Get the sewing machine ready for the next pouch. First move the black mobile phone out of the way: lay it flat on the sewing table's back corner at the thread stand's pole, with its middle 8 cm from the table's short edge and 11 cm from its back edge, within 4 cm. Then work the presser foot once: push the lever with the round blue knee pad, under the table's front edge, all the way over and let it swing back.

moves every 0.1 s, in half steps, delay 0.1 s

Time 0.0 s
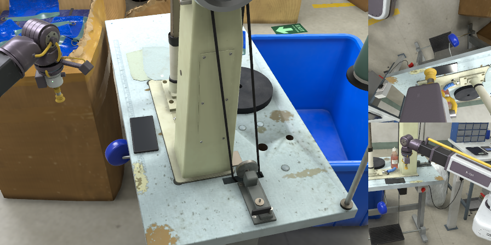C543 R418685463503600500486501599040e403642442

hold
R506504502504502498500
R514510505508508494500
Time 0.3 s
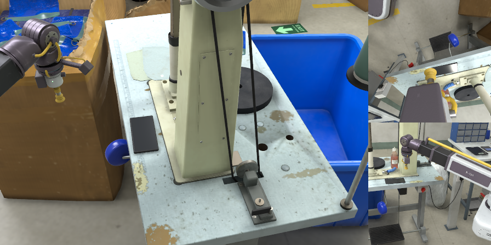C543 R418686463504600500487500599040e403642442

R526518509516514491500
R535526514523518487500
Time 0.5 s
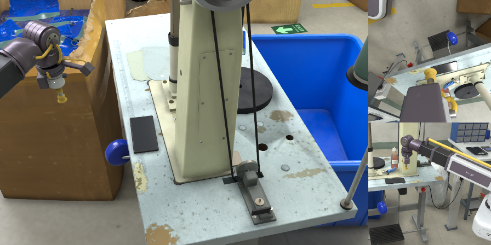C543 R421687463507600505491496599040e403643441

R543530516527522483500
R547530518529524481500
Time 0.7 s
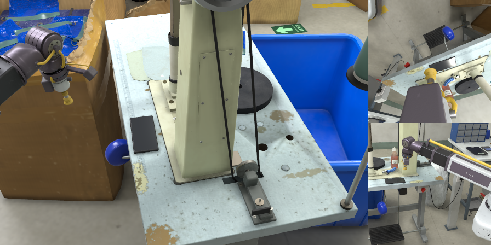C543 R425690465512598513497487599040e404646439

R549530519531524482500
R549528519531524482500
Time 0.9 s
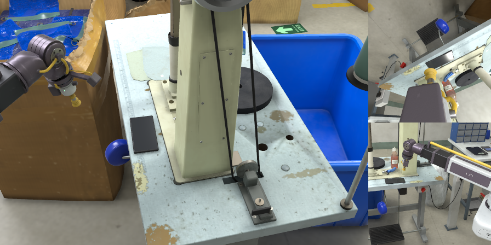C543 R429693467520596522505477597040e405650437

R549526519531524482500
R551524519531524482500
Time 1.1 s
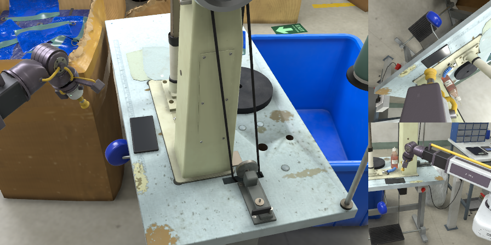C543 R434696469528592529511467594040e406654435

R553524519531526484500
R553524521529526483500
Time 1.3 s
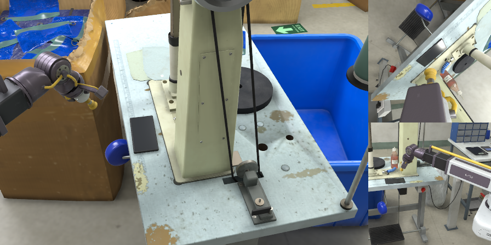C543 R439698471535586536516456589040e407658434

R555524521520528491500
R555526521508530504500
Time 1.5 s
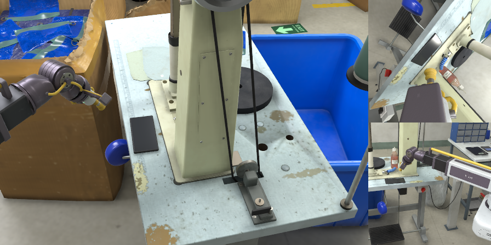C543 R445701473542582539522449583040e409662434

R555528521497532518500
R549528521491530526500
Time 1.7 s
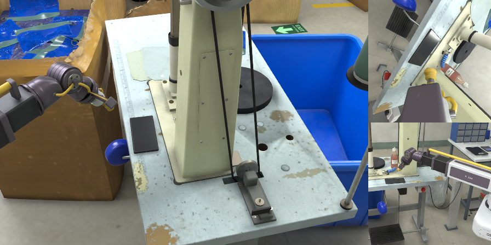C543 R450703475542584535534450580040e414663439

R545526518486528529500
R543528516486528529500
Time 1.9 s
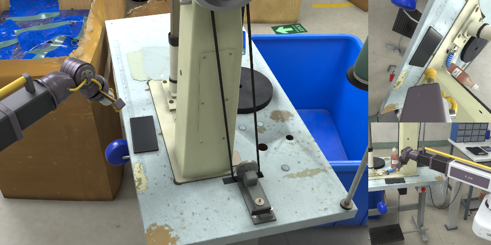C543 R455706477537589527546457578040e421663444

R541530516486528529500
R539534516486528529500
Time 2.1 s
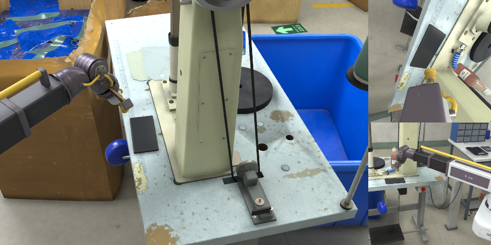C543 R459709478530593520557466575040e428664450

R537536514486528529500
R535540512486528529500
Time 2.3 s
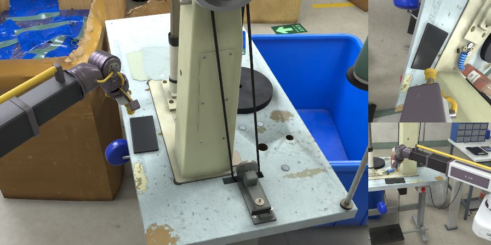C543 R462712480522597513567475570040e436666455

R530544510486526529500
R522544509487526527500
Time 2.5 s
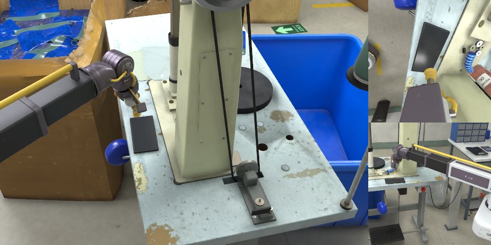C543 R466717481513599507575485564040e443669459

R514540507489522523500
R506530502491516518500
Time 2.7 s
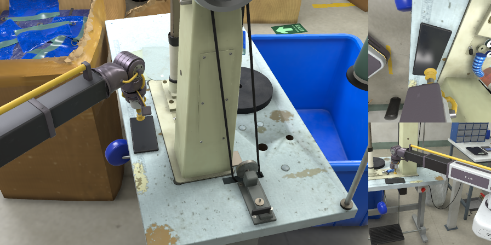C543 R467721482505600502581495558040e448672462

R502520500495510512500
hold
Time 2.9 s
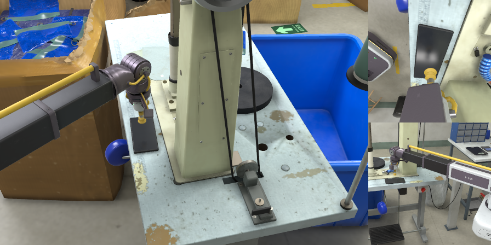C543 R467723482501600500583500555040e450674463

hold
hold
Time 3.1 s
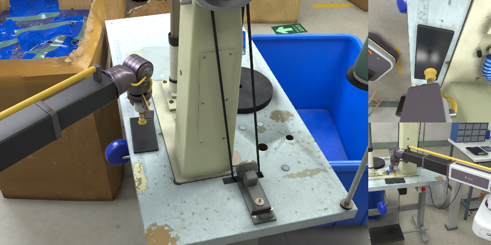C543 R467723482500600500584500555040e451674463

R500510500500508500460
R500522498500516500500
R502532498500524500500
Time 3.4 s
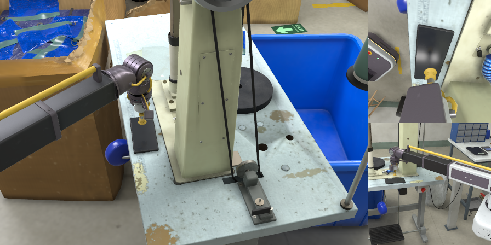C543 R467725482500600500585500552040e451676463

R502536498500526500500
R500536500500522500500
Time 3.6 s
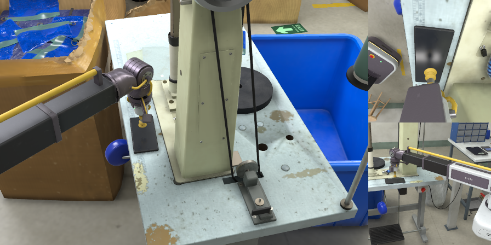C543 R468728481500600500589500545000e451679463

R500534500500514500500
R500528500
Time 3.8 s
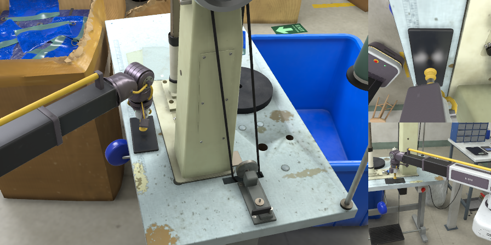C543 R468731481500600500592500538000e451682463

R500524500
R500516500
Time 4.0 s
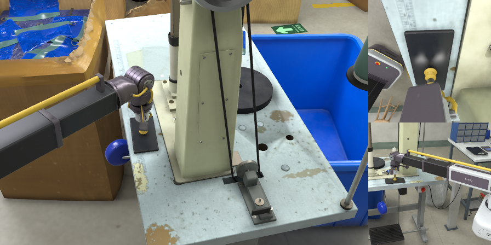C543 R468734481500600500593500537000e451684463

hold
hold
